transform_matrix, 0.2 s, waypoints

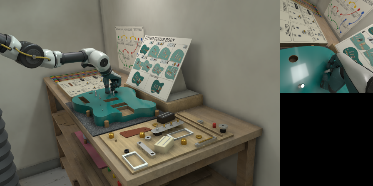R 661 -64 890, 0 0 -100, 86 51 0, 11, tips 18 28 106, 18 63 107, 6 43 68, -10 41 61, -22 40 55. Base. Camera 25 -1169 1272, 57 77 -30, 79 -61 -7
matrix: -0.509 0.861 -0.001 0.661 0.861 0.509 0.005 -0.064 0.004 0.002 -1.000 0.890; gripper: 0.011; thumb: 0.018 0.028 0.106; index: 0.018 0.063 0.107; middle: 0.006 0.043 0.068; ring: -0.010 0.041 0.061; little: -0.022 0.040 0.055
base: 0.000 0.000 0.000

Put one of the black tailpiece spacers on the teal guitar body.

matrix: -0.509 0.861 -0.002 0.661 0.861 0.509 0.004 -0.064 0.004 0.000 -1.000 0.891; gripper: 0.010; thumb: 0.018 0.028 0.107; index: 0.018 0.064 0.107; middle: 0.006 0.042 0.074; ring: -0.010 0.042 0.063; little: -0.022 0.040 0.057
